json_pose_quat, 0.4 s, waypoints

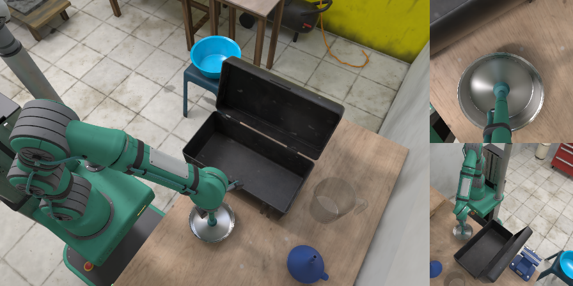R 428 210 12, 0 0 -100, 95 -32 0, 40. Camera 620 -21 1065, -29 40 -87, 83 55 -2
{"arm": {"position": [0.428, 0.210, 0.012], "rotation": [0.001, -0.812, -0.584, 0.001], "gripper": 0.040}}

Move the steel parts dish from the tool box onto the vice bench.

{"arm": {"position": [0.458, 0.227, 0.130], "rotation": [-0.024, -0.789, -0.568, -0.232]}}
